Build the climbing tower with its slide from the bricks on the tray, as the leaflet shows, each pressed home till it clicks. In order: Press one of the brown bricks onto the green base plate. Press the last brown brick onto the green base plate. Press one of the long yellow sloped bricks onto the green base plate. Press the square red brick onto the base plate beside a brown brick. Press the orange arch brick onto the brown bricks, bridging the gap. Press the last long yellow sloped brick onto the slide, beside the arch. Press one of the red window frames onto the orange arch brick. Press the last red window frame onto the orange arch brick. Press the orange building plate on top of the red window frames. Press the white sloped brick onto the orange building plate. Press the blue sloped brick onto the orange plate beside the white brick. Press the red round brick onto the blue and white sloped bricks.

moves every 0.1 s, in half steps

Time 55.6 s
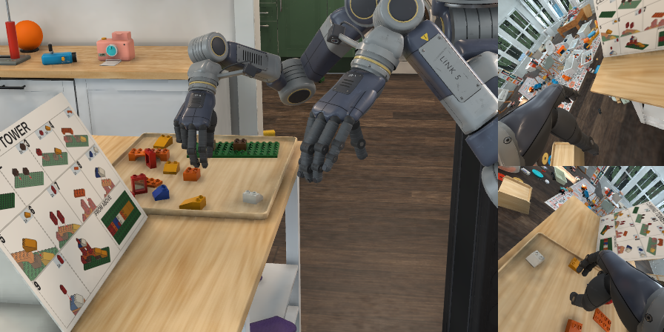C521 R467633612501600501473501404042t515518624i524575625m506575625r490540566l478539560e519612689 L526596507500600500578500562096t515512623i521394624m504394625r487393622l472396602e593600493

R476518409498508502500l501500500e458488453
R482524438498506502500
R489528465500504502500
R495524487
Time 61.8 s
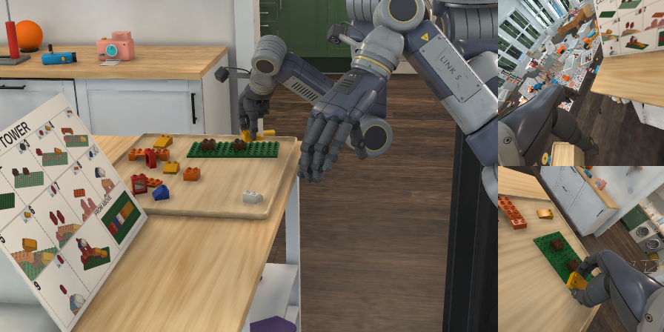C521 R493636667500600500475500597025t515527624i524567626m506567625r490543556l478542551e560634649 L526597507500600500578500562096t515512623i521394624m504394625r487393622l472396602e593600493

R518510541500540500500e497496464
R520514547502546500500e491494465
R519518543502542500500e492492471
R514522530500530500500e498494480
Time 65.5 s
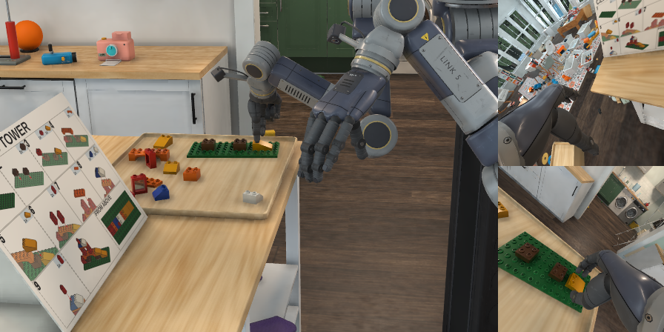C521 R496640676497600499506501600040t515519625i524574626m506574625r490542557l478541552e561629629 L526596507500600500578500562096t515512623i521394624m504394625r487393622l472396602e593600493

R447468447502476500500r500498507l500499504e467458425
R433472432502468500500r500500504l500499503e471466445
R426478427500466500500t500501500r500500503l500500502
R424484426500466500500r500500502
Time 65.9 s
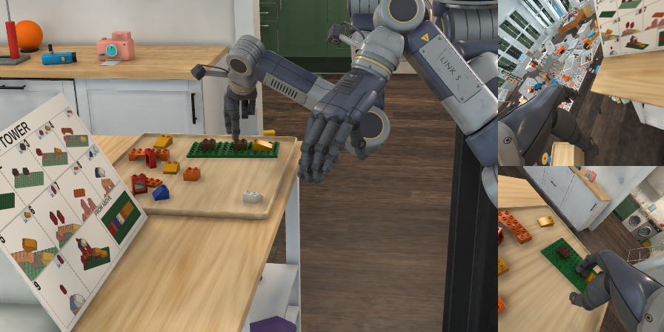C521 R480634661498600499483500598042t515518625i524575626m506575625r490541563l478540556e553621616 L526597507500600500578500562096t515512623i521394624m504394625r487393622l472396602e592600493

R426488425500466500500r500500502l500500502
R425490423500464500500r500500502
R425492423498464500500r500500502l500500502
R423494424498464500500e471470477
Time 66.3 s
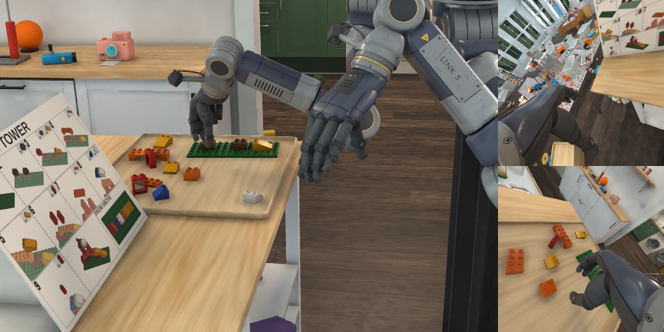C521 R463632643499600499457500590042t516519625i524575626m506575625r490541565l478540558e547615611 L526597507500600500578500562096t515512623i521394624m504394625r487393622l472396602e592600493

R423498424500464500500r500499501l501500501e467476486
R425500423500466500500
R426502425500466500500
R424502426498464502500l500499501
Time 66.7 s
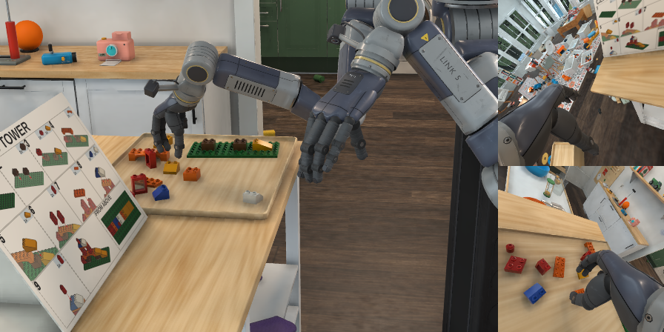C521 R446632626500600500435500576042t516519625i524575626m506575625r490540566l479540559e539610608 L526597507500600500578500562096t515512623i521394624m504394625r487393622l472396602e593600493

R424506426498464502500
R426510425500466500500
R433516430500468500500
R441520438498472500500
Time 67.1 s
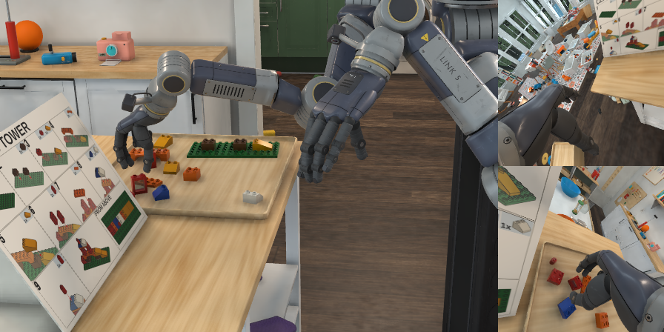C521 R430634610501600501418500557042t516519625i524575626m506575625r490540566l478539560e529603607 L526597507500600500578500562096t515512623i521394624m504394625r487393622l472396602e593600493

R459524457498480500500
R477526476498488502500
R490524492
R498516500
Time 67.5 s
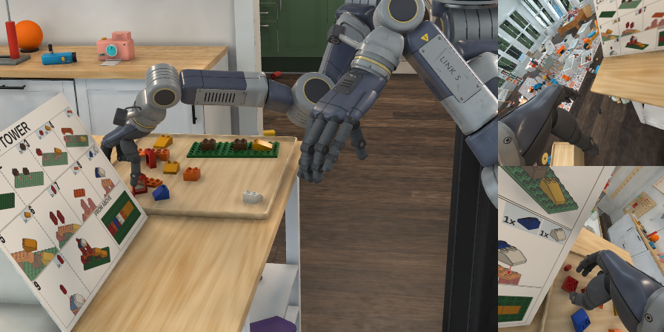C521 R425639605500600500414500550042t516519625i524575626m506575625r490540566l478539560e525601609 L526597507500600500578500562096t515512623i521394624m504394625r487393622l472396602e593600493

R503510504
R503506504
hold
hold
hold
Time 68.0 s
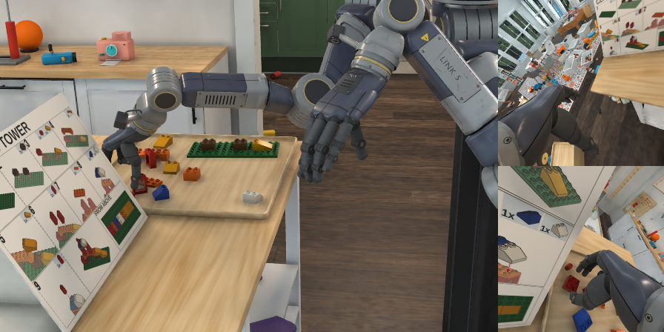C521 R425641605500600500414500550042t516519625i524575626m506575625r490540566l478539560e525602609 L526597507500600500578500562096t515512623i521394624m504394625r487393622l472396602e593600493

R500508502
R500518502e498498500
R500526502
R502526502
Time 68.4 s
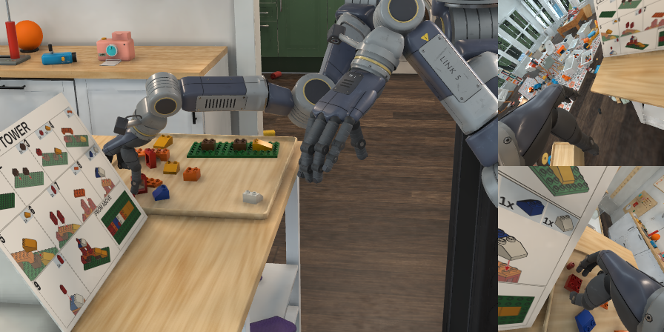C521 R425644605500600500414500550042t516519625i524575626m506575625r490540566l478539560e525602609 L526597507500600500578500562096t515512623i521394624m504394625r487393622l472396602e593600493

R503522504
R500514502
R500506502
hold
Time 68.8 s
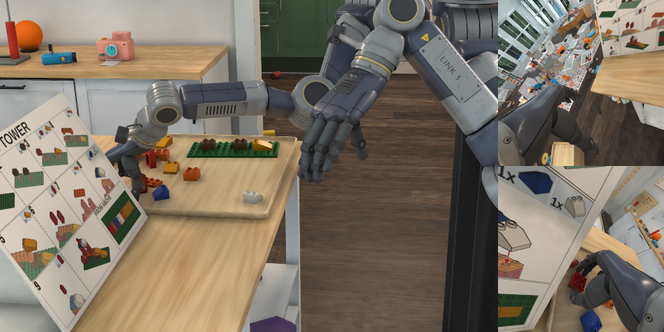C521 R425648605500600500414500550042t516519625i524575626m506575625r490540566l478539560e525603610 L526597507500600500578500562096t515512623i521394624m504394625r487393622l472396602e593600493

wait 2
Rt499505500i500493500m500495500
hold
Rt500505500i500493500
Rt500505500i500493500m501495500
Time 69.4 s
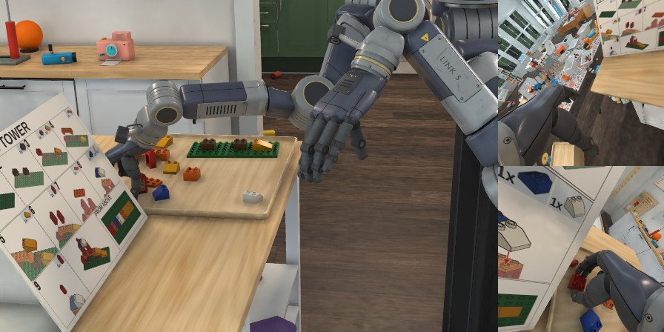C521 R425648605500600500414500550031t515523625i524569626m506570625r490540566l478539560e525603610 L526597507500600500578500562096t515512623i521394624m504394625r487393622l472396602e593600493

Rt500505500i500493500
Rt500499500i499498499m500495500
Rt501509498i499494498m500497499l501500499
Rt503525492i498488496m499491496r500501498l501501498
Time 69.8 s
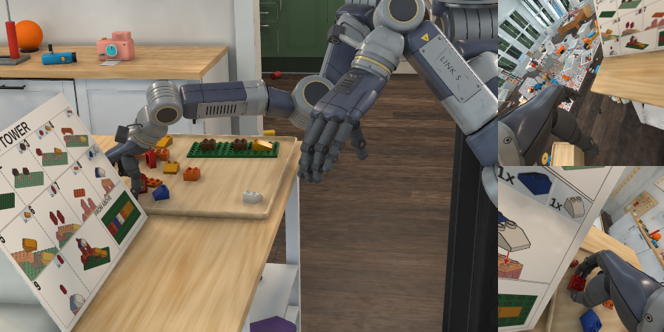C521 R425648605500600500414500550029t515523625i524566626m506567625r490540566l479539560e525603610 L526597507500600500578500562096t515512623i521394624m504394625r487393622l472396602e593600493

Rt505539485i497482494m499486494r500500497l501500497
Rt505540483i497480493m499484493r500500497l501500497
R502488502i497478492m499483492r500500497l500500497
R502470502r500500497
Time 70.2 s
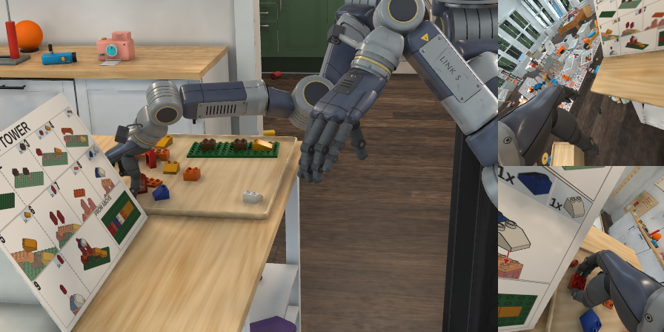C521 R425647605500600500414500550026t515526624i524566626m506567625r490540562l479539556e525603610 L526597507500600500578500562096t515512623i521394624m504394625r487393622l472396602e593600493

R504452507500502500500r500500497l500500498
R508440521500506498500r500500497l501501498
R518440541500516500500
R528452568500528500500r500501497l500501498
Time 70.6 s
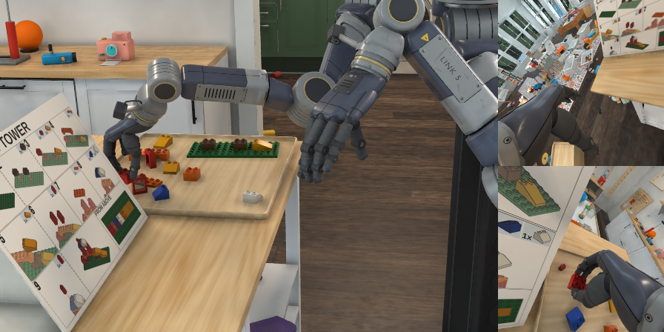C521 R427635609500600500417500555026t515526624i524566626m506567625r491540559l479540554e525601608 L526597507500600500578500562096t515512623i521394624m504394625r487393622l472396602e593600493

R536466587500536500500e507504496
R538478596500540500500
R540488598500542498500r499501499l500501499
R540494600500542498500
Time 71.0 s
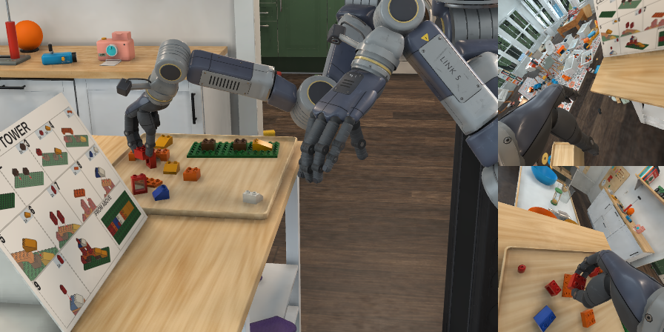C521 R435630629500600500436500577026t515526624i524566626m506567625r490541557l479541552e527603609 L526597507500600500578500562096t515512623i521394624m504394625r487393622l472396602e593600493

R541500602500542500500
R540504600500542500500t504538483r500502499
R540506598502542500500e491508514
R540510600502542500500e489506515
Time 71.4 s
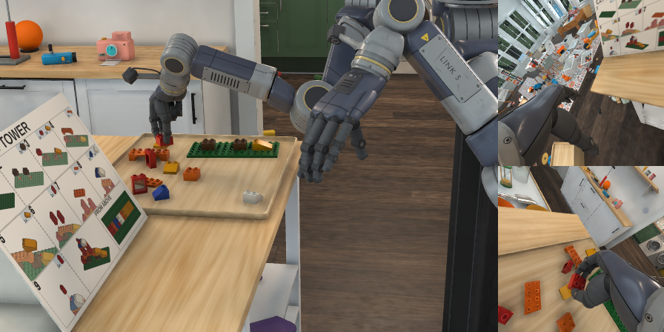C521 R443631650500600500464500593025t515526624i524566626m506567625r490543556l478541551e527606612 L526597507500600500578500562096t515512623i521394624m504394625r487393622l472396602e593600493

R540514600500540500500e485508519
R540518598500540498500
R537522593500538498500
R533526585500536500500
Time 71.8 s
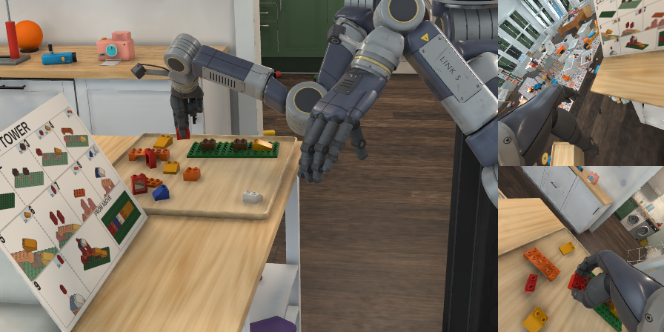C521 R452635671500600499494501600025t515526624i524566626m506567625r490543556l478541551e523608617 L526597507500600500578500562096t515512623i521394624m504394625r487393622l472396602e593600493

R528530568502528500500
R519532543502518500500
R511528522500510500500
R504518509
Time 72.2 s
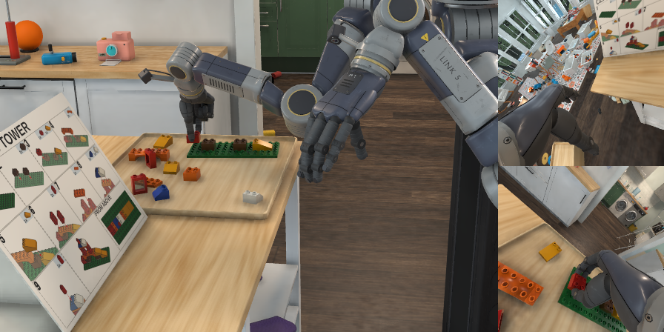C521 R456641682500600500509500600025t515526624i524566626m506567625r490543556l478541551e522611621 L526596507500600500578500562096t515512623i521394624m504394625r487393622l472396602e593600493

R500510502
R500506500
hold
R502500502
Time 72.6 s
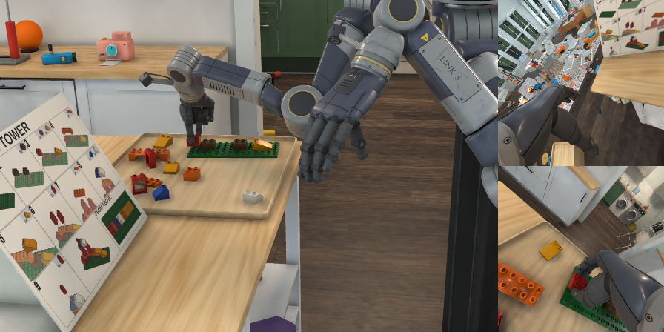C521 R456643682500600500509500600025t515526624i524566626m506567625r490543556l478541551e522611622 L526597507500600500578500562096t515512623i521394624m504394625r487393622l472396602e593600493

hold
hold
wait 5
R505504503500506502500
R507508505503510504500
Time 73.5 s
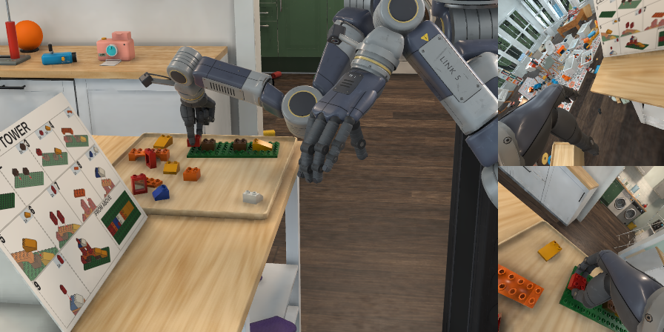C521 R456644682499600500512500599025t515526624i524566626m506567625r490543556l478541551e523611622 L526597507500600500578500562096t515512623i521394624m504394625r487393622l472396602e593600493

R507508505503506504500
R505506503500502502500
R505506503
R505508503
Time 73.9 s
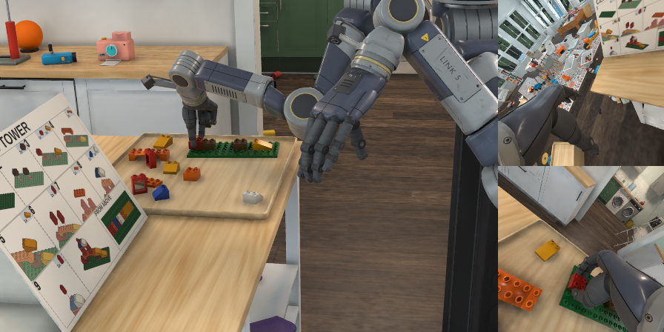C521 R457645683498600501514499599025t515526624i524566626m506567625r490543556l478541551e524612622 L526597507500600500578500562096t515512623i521394624m504394625r487393622l472396602e593600493

R503510504
R500512502
R500516502
R500520502
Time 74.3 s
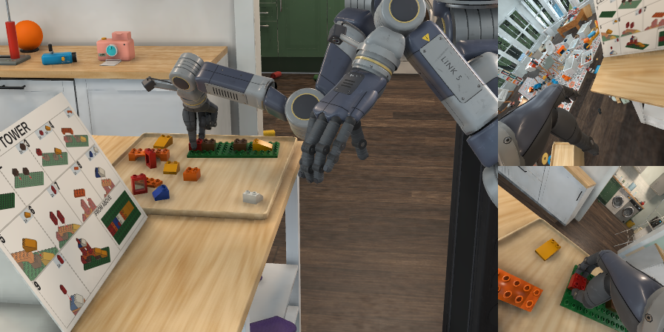C521 R457646683498600501514499599025t514526624i524566626m506567624r490543556l478541551e524613622 L526597507500600500578500562096t515512623i521394624m504394625r487393622l472396602e593600493

hold
hold
R500508502t502520494i498488497m500491497e499496496
R502502502t500499500i500499500m500499500
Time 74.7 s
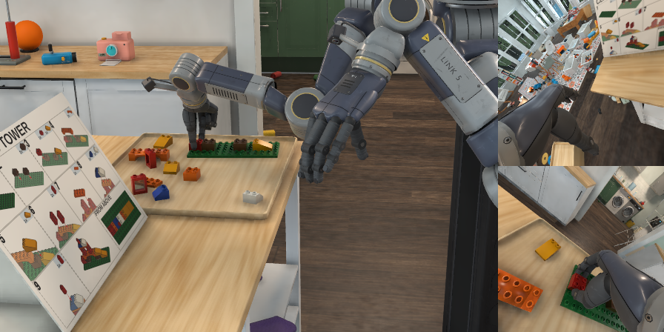C521 R457646683498600501514499599026t514525624i524566626m506567625r490543556l478541551e524612622 L526597507500600500578500562096t515512623i521394624m504394625r487393622l472396602e592600493

R502500502t500499500i500501500m500501500
R500498500t500498500i500503500m500503500
R500484500t500498500i500504500m500504500
R498466498t500493500i500509500m500508500r500499502l500499502
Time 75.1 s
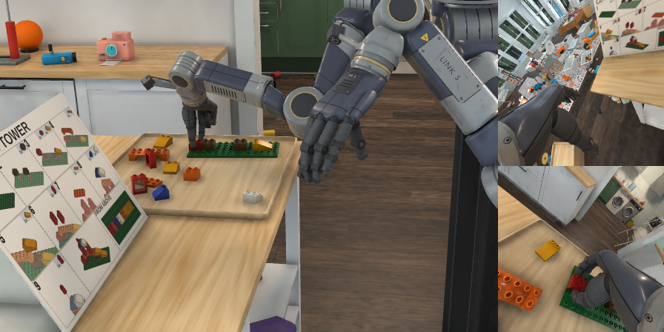C521 R457644683498600501514499599033t514522624i524570626m506571625r490543556l478541551e524612622 L526597507500600500578500562096t515512623i521394624m504394625r487393622l472396602e593600493

R480458494t501494500i500507499r500497503l500499504
R456460484t501497500m500503500r500499505l500499503
R427468474500498498500r500499503l501499505
R409478465500496498500i499500500r500500502
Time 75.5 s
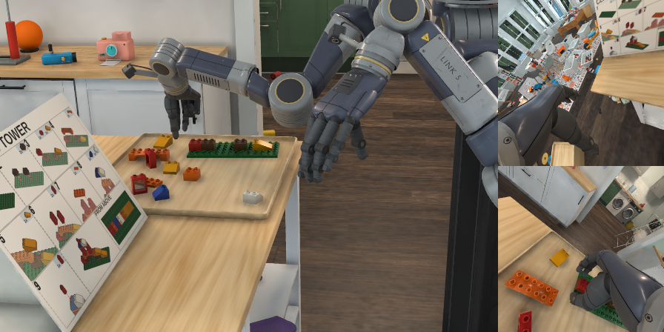C521 R445636678499600501513499599043t515518624i524576625m506575625r490541561l479540556e515605622 L526596507500600500578500562096t515512623i521394624m504394625r487393622l472396602e593600493

R407490466498496498500r500500502l501499504
R418500469r500500502l500500502e446444525
R445512478498498500500r500500502e462460522
R469518488r500500502l500500501
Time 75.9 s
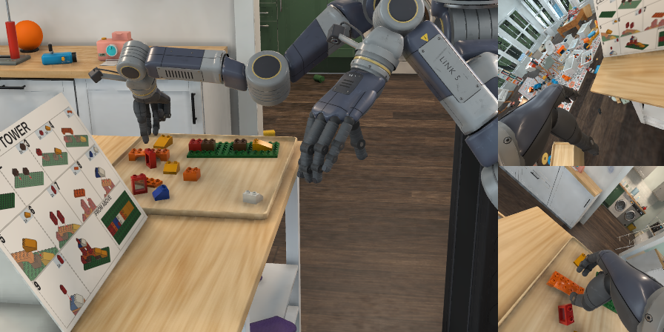C521 R429637672501600500511500599043t515518624i523575625m506575625r490541563l478539559e504593627 L526597507500600500578500562096t515512623i521394624m504394625r487393622l472396602e593600493

R487518496r500500502
R498514498r500500502
R502510502
R502506502r500499501
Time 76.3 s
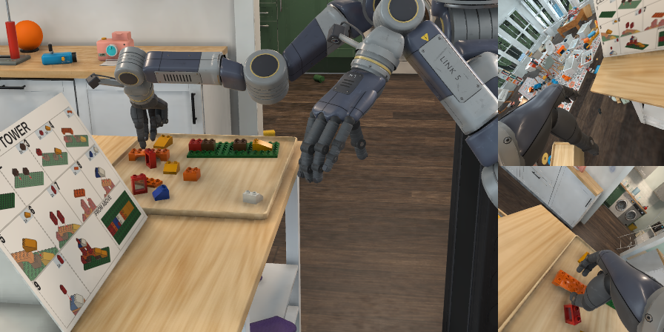C521 R428640671500600500511500599043t515518624i523575625m506575625r490541565l479539560e503593628 L526596507500600500578500562096t515512623i521394624m504394625r487393622l472396602e593600493

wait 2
R502500502
hold
R502502502t500503500i500497500m501498500
R503508504t500507499l500500499
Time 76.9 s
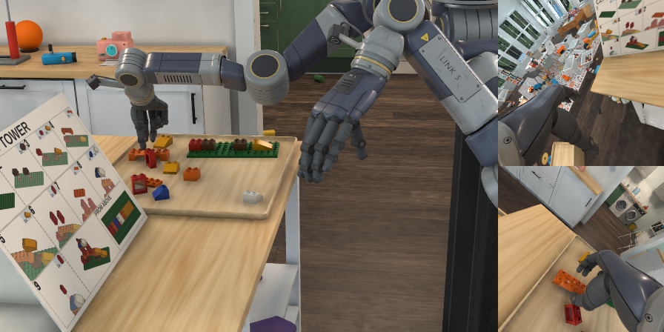C521 R428641671500600500511500599040t515519624i523574625m506574625r490540566l479539560e503593628 L526597507500600500578500562096t515512623i521394624m504394625r487393622l472396602e593600493

R503518505t500502500i500498500l501500500
R503524505t500508499i500497500m500496500r500500499l500500499
R503524504t500498500i500501500m500501500r500501500l501500500
R500520502i500501500m500500501
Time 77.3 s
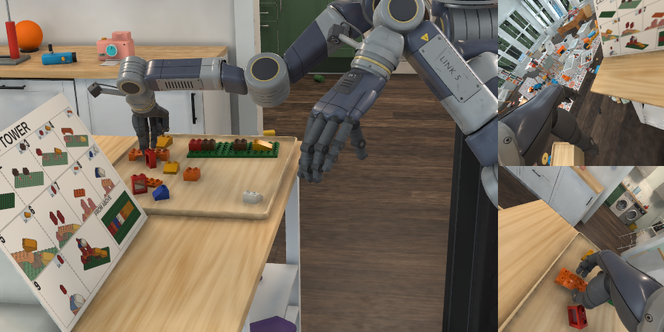C521 R428646672500600500511500599034t515524624i523572625m507573625r490540565l479539559e503595630 L526597507500600500578500562096t515512623i521394624m504394625r487393622l472396602e593600493

R500512502t500496501r500500501l500500501
R502506502
hold
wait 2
Rt500506500i500496500m500494500
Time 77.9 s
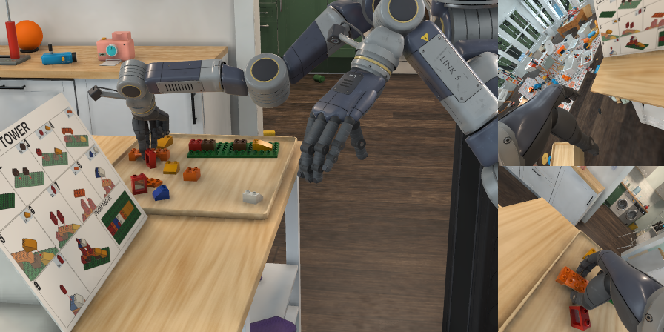C521 R428647672500600500511500599038t515521624i523573625m507573626r490540566l479539560e503596630 L526597507500600500578500562096t515512623i521394624m504394625r487393622l472396602e593600493

hold
Ri500496501m500494500
Rt500500499i500496500m500499499
Ri500495500
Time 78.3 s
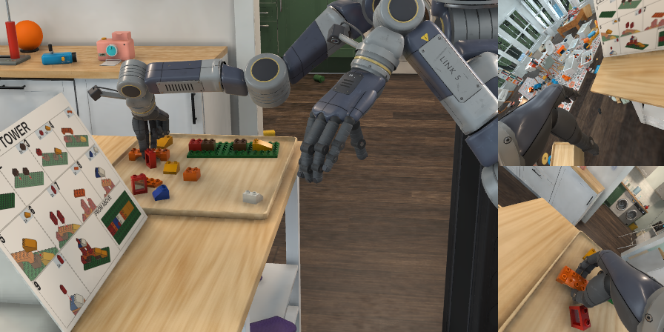C521 R428647672500600500511500599030t515524625i524569626m507568626r490540566l479539560e503596630 L526597507500600500578500562096t515512623i521394624m504394625r487393622l472396602e593600493

hold
Rt501515497i499494498m499492498r500500499l500500499
Rt503528492i499489496m499487495r500500497l501500497
Rt504537486i498484494m499483493
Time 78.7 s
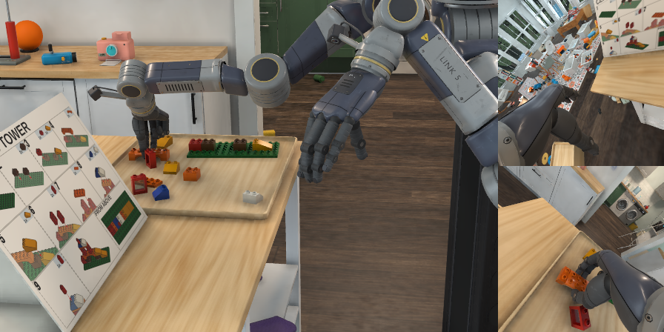C521 R428647672500600500511500599027t515525624i524567625m506567625r490540565l479539559e503596630 L526597507500600500578500562096t515512623i521394624m504394625r487393622l472396602e593600493

Rt504535487r500500497l501500497
R502490502r500500497l501500497
R504474501m499483493r500500497
R517458505r500500497l500500498
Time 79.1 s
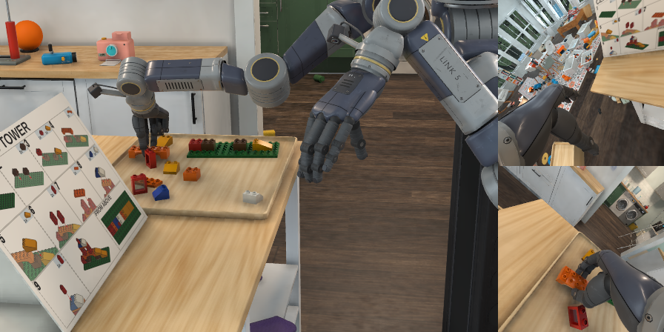C521 R429645672500600500511500599026t515526624i524567625m506567625r491540561l480539555e504595630 L526597507500600500578500562096t515512623i521394624m504394625r487393622l472396602e593600493

R541448510r500500497l500500498
R570450514500498500500e542524457
R593460518r499501498l500501498e556536454
R607472523e562546465
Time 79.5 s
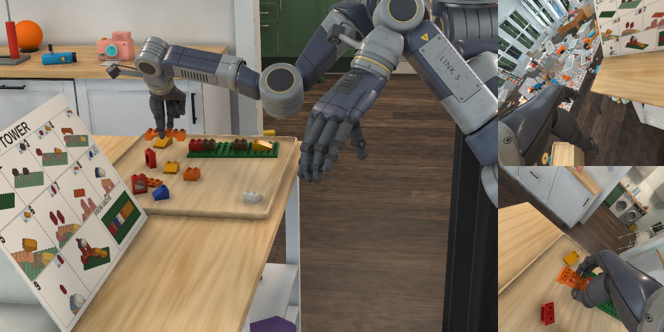C521 R442635674499600500510500599026t515526624i524567625m506566625r491540558l479540553e512600621 L526597507500600500578500562096t515512623i521394624m504394625r487393622l472396602e593600493

R611482525e567550476
R607492523t503534486r500501499l500501499e564546485
R596504522500498498500e562544494
R575514518e551538500
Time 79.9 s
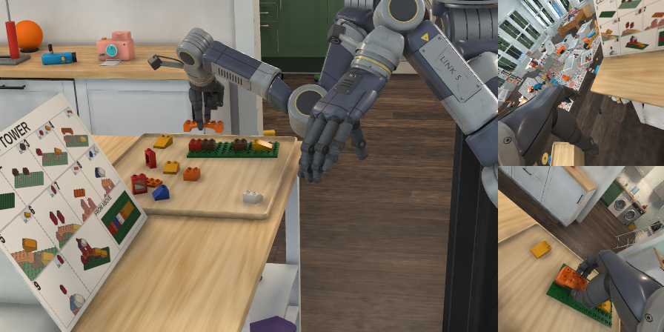C521 R465633679499600500509500600026t515526624i524567625m506567625r490541557l478541552e527611617 L526597507500600500578500562096t515512623i521394624m504394625r487393622l472396602e593600493

R547520513r500501499l500501499
R524522507
R509518504
R502510502r500502499
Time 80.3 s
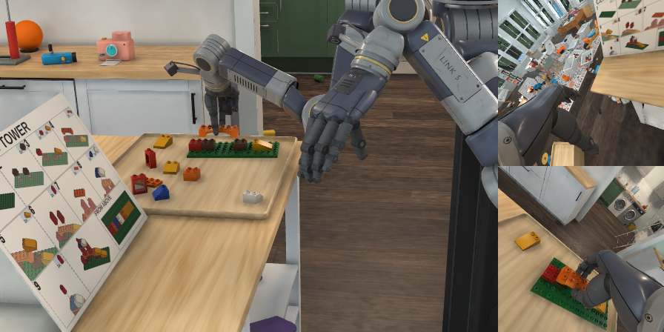C521 R471637680500600500509500600026t515526624i524567625m506567625r490542556l478542551e533616618 L526597507500600500578500562096t515512623i521394624m504394625r487393622l472396602e592600493

R500506500
hold
hold
hold
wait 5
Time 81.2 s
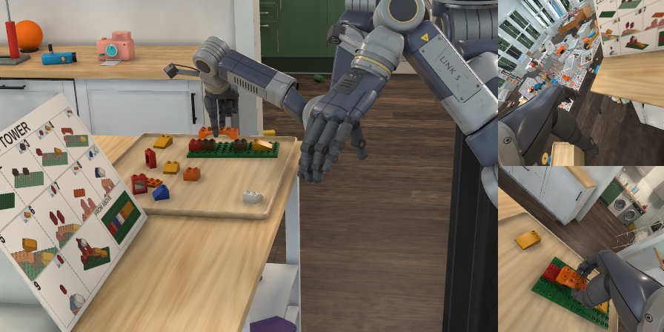C521 R471638680500600500509500600026t515526624i524567625m506567625r490543555l478542551e533616618 L526597507500600500578500562096t515512623i521394624m504394625r487393622l472396602e593600493

R505506505502498500500
R507512507
R507512507500498498500
R505510505
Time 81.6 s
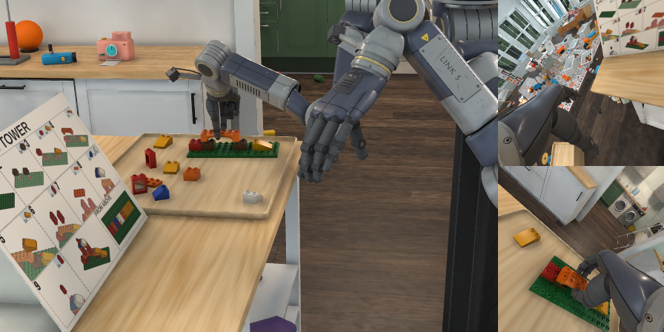C521 R472640681501600500508500600026t515526624i524567625m506567625r490544555l478542551e534617619 L526597507500600500578500562096t515512623i521394624m504394625r487393622l472396602e593600493

R503510504
R502512502
R500516502
R500520502
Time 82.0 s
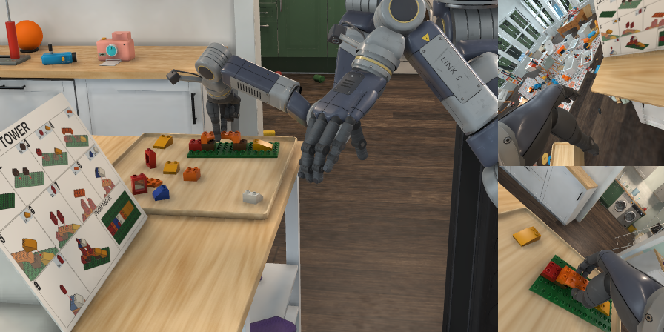C521 R472641681501600501508499600026t515526624i524567625m506566625r490544555l478542551e535618620 L526597507500600500578500562096t515512623i521394624m504394625r487393622l472396602e593600493

hold
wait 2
R502508502t501518495i499492498m500491497
R502502502t500501500i500500501m500499500
R500500500t500499500i500502500m500501500
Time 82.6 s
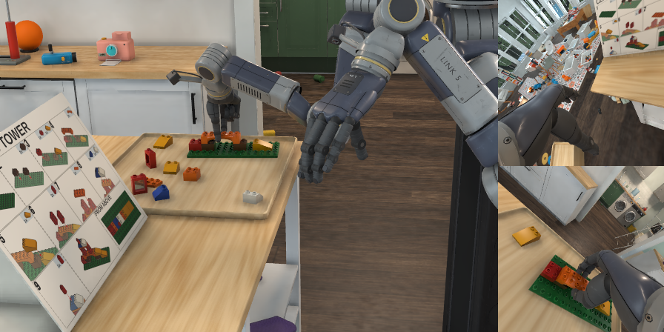C521 R472641681501600501508499600027t515525624i524567625m506567625r490544555l478542551e535618620 L526597507500600500578500562096t515512623i521394624m504394625r487393622l472396602e592600493

R500498500t500498500i500503500m500503500
R502484502t500497500i500503500m500503500
R500466502500498502500t500492500i500508500m500508500r500499502l500499501
R489456506500488502500t500493500i500506500r500496504l501497503
